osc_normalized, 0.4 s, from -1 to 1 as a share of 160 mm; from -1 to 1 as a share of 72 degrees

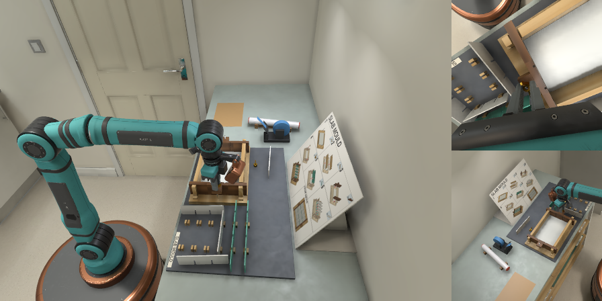R 644 -143 101, 0 0 -100, 53 85 0, 14. Camera 593 -861 845, 10 77 -63, 98 -19 -7

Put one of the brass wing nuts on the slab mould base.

[0.001, 0.002, 0.000, -0.001, 0.001, -0.009, 0.23]
